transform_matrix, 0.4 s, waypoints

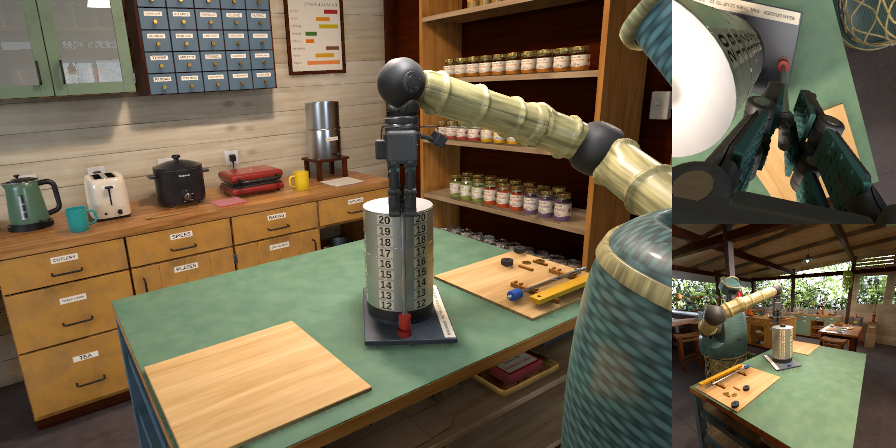R 594 74 292, 0 1 -100, -84 54 1, 13. Camera -212 561 529, 88 -38 -27, -41 -91 -6
matrix: -0.542 -0.840 -0.003 0.594 -0.840 0.542 0.010 0.074 -0.007 0.008 -1.000 0.292; gripper: 0.013

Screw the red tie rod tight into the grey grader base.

matrix: -0.694 -0.720 -0.007 0.593 -0.720 0.694 0.005 0.074 0.002 0.008 -1.000 0.293; gripper: 0.000
